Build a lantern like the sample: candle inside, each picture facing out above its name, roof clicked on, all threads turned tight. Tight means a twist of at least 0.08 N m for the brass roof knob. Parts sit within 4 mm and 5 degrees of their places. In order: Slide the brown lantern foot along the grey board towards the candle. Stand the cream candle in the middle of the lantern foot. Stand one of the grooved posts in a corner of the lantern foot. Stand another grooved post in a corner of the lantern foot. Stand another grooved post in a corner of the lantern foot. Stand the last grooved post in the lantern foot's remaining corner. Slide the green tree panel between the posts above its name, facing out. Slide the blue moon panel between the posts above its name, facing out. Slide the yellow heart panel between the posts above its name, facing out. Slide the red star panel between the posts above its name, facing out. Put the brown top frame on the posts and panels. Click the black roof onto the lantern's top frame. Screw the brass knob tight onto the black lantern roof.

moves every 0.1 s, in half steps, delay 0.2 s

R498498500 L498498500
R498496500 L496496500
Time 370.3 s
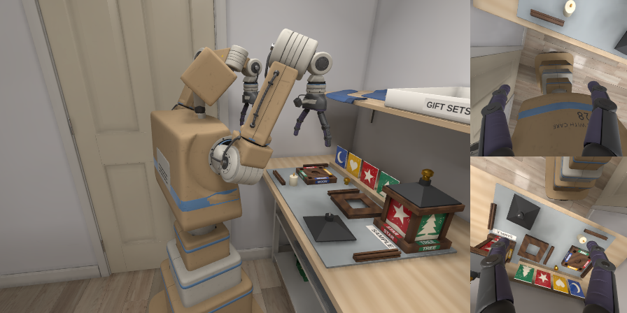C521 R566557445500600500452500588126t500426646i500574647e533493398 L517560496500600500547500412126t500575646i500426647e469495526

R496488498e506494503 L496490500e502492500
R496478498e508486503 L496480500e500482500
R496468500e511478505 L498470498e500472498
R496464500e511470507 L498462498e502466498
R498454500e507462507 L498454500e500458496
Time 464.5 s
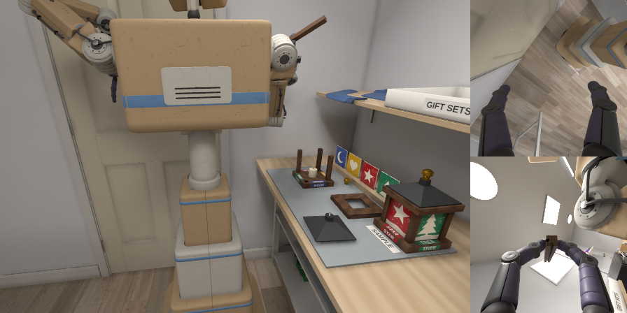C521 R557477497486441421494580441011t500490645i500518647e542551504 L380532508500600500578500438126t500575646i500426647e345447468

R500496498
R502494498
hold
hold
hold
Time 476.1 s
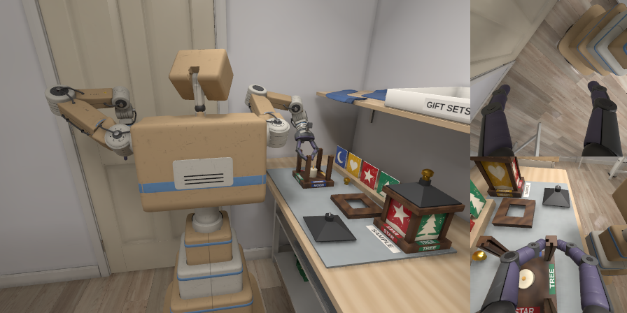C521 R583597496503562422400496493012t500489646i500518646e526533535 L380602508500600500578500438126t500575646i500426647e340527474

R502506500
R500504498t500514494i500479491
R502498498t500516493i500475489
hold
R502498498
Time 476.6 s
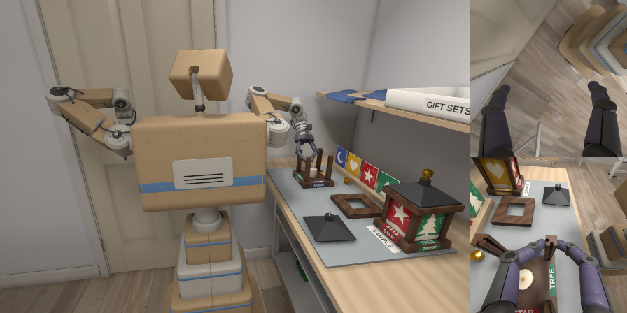C521 R583598496503562421400496493012t500489646i500517646e526534535 L380602508500600500578500438126t500575646i500426647e340527474

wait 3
Rt500508497i500487496
Rt500500499i500499500
Rt500498500i500502500
Rt500496500i500504500
Rt500489500i500507499
Rt500489500i500507500
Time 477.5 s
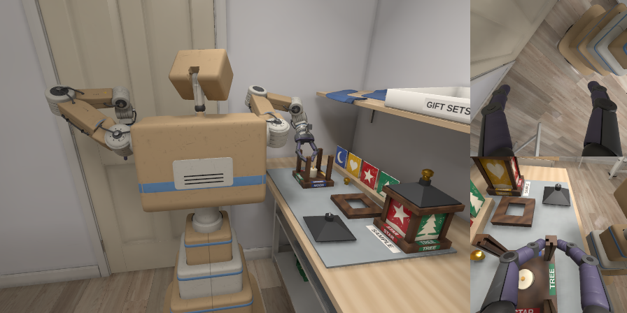C521 R583598496503562422400496493015t500487646i500519647e526534535 L380602508500600500578500438126t500575646i500426647e340527474

Rt500493500i500501500
Rt500498500
hold
hold
hold
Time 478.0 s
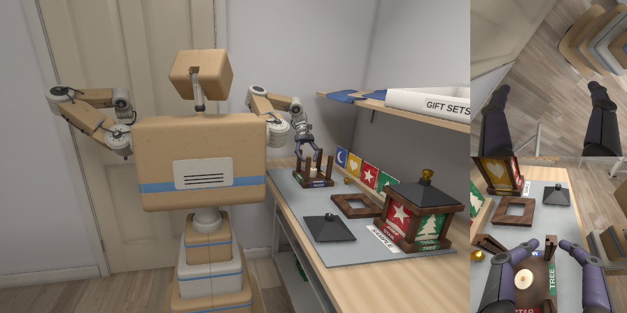C521 R583598496503562422400496493031t500476646i500524647e526534535 L380602508500600500578500438126t500575646i500426647e340527474

R500488498t500503499i500496499
R502476496t500511497i500484495
R509458493498502498500t500504499i500494498
R521446486494504497500t500512496i500483494
R545450473483506496500t500497502i500505503
R572462456473508493500
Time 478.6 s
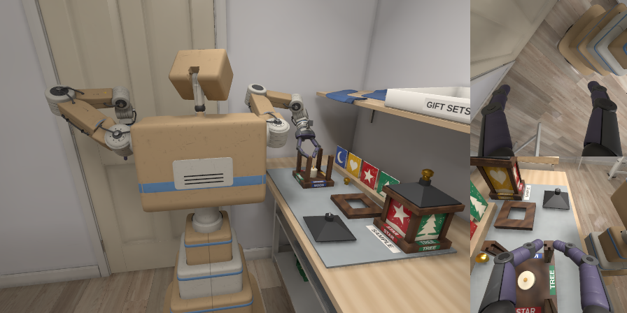C521 R584592496503561421400497493014t500483644i500514644e525532534 L380602508500600500578500438126t500575646i500426647e340527474

R596484439467508490500
R607502430464506488500i500504501
R613514425467502492500
R614520421473498493500
R612520421484494498500
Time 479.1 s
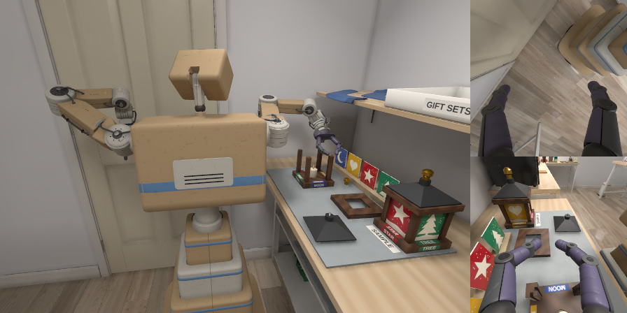C521 R602586484501543410400502500021t500480646i500519647e541545540 L380602508500600500578500438126t500575646i500426647e340527474

R612518421494492501500
R612518419502488504500
R608518422506486503500
R599520427511486505500
R584520438513486505500
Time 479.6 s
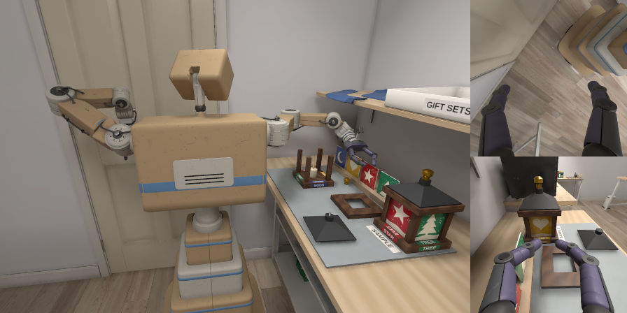C521 R635591463505532405400502496022t500480646i500519647e568561535 L380602508500600500578500438126t500575646i500426647e340527474

R558518457510488503500
R535514474508492501500
R513508489
R504502496
hold
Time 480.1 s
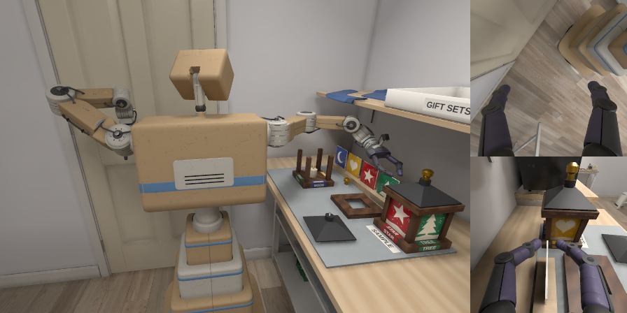C521 R651596451511539409401500488022t500480646i500519647e584562526 L380602508500600500578500438126t500575646i500426647e340527474

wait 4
R496496498
hold
hold
hold
R498506498
